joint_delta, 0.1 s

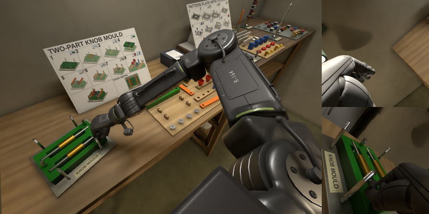R joints 101 43 -129 109 48 -6 42, 506 -67 50, 14 23 -96, 49 83 27, 0, tips 29 55 86, 17 35 54, 4 34 54, -8 32 49, -19 32 46. L joints -6 118 25 110 103 -64 33, 477 343 345, 0 0 -100, -100 0 0, 81, tips 13 10 103, 18 -89 104, 3 -90 105, -11 -90 102, -24 -88 86. Torso joints 667. Base. Head -38 46. Camera 117 -50 538, 55 -43 -72, -62 -78 0

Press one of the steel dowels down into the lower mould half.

R475507515495486496496500t500500500i500500500m500500500r500500500l500500500 L498501500499500501500500 B500500500
